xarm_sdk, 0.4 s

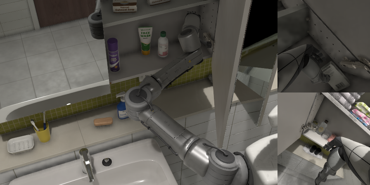R 575 -239 1403, 0 0 -100, 100 0 0, 104, tips 9 -10 133, 25 112 135, 7 113 135, -11 113 131. L 823 62 1373, 59 -18 -79, -70 38 -61, 52, tips 13 -16 134, 25 -85 135, 6 -85 135, -11 -86 131. Camera -566 645 2489, 68 -16 -71, -25 -97 -3
right.set_servo_cartesian([575.3, -239.4, 1403.0, -179.9, 0.0, 90.0])
right.set_gripper_position(850)
right.move_thumb(8.8, -9.9, 133.1)
right.move_index(24.9, 112.2, 134.9)
right.move_middle(6.5, 112.7, 135.4)
right.move_ring(-11.4, 113.1, 131.4)
left.set_servo_cartesian([823.1, 61.9, 1372.5, -142.5, 6.0, -114.3])
left.set_gripper_position(429)
left.move_thumb(13.0, -16.5, 134.1)
left.move_index(24.6, -84.8, 135.4)
left.move_middle(6.2, -85.2, 135.4)
left.move_ring(-11.2, -86.1, 131.4)

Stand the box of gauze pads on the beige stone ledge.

right.set_servo_cartesian([575.0, -239.3, 1403.2, -180.0, 0.0, 90.0])
left.set_servo_cartesian([837.7, 53.6, 1354.4, -154.2, 15.3, -121.2])
left.set_gripper_position(433)
left.move_thumb(13.4, -16.0, 134.1)
left.move_index(24.5, -85.0, 135.4)
left.move_middle(6.2, -85.3, 135.4)
left.move_ring(-11.2, -85.9, 131.4)
